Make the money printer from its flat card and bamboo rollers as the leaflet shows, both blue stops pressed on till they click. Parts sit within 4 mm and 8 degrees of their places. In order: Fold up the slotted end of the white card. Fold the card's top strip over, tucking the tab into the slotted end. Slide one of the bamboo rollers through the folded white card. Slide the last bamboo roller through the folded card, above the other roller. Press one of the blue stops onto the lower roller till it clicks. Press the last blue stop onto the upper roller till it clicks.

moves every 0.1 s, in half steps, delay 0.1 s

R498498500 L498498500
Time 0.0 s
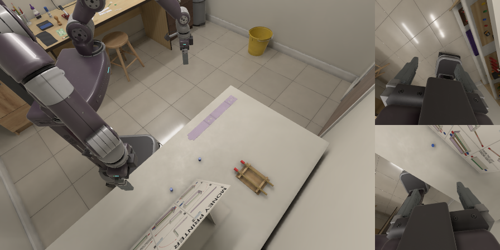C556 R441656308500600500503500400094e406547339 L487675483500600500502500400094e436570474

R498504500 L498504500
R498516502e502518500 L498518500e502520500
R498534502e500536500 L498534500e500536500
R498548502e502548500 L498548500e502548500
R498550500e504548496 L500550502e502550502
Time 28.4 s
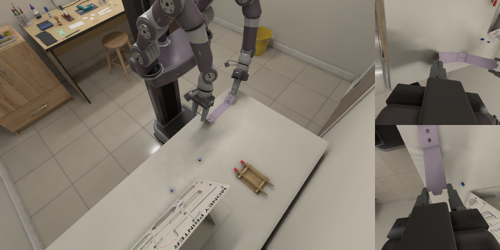C556 R502683387482596480572499431048e485567414 L551703436469576443446437445000e556592478

R568468573522502480500
R572478575524502477500
R572490575526502475500
R570506573529500473500
R566518569529500471500
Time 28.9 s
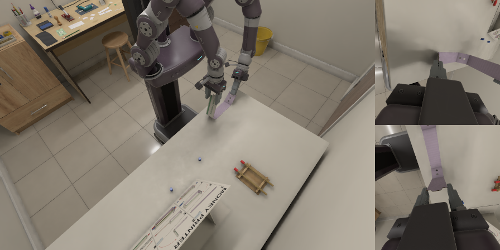C556 R520677406499600500572500430048e483563422 L551703436469576443446437445000e556592478

R559524564529500471500
R552528555529500471500
R545536547529500473500
R536540538527500473500
R532542535527500473500
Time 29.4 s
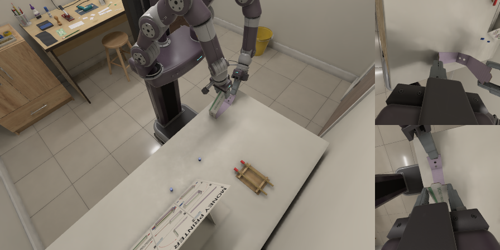C556 R534685420522595524572501430048e490568420 L551703436469576443445437445000e556592478

R525542528529500471500
R520544520529500471500
R513548513525500473500
R507550507522500476500
R500548502518500480500
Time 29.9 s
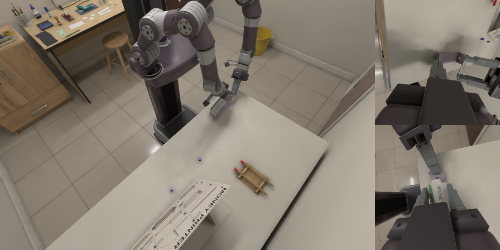C556 R540697426542579544572501430048e496583411 L551703436469576443445437445000e556592478

R496540498512500485500
R494528497509500489500
R496514498
hold
hold
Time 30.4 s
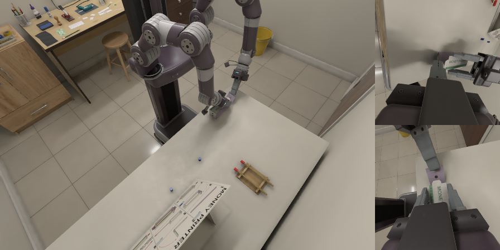C556 R540705426549571551572500430048e499596404 L551703436469576443446437445000e556592478

hold
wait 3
R496494498504500498500e490504497 L496494496507500491500e502500500
R492490497507500493500e483508490 L491492495516500484500
R489488495509500491500e481510488 L487490491522500478500e476476484
R491490495507500491500e485508488 L487490489524500477500
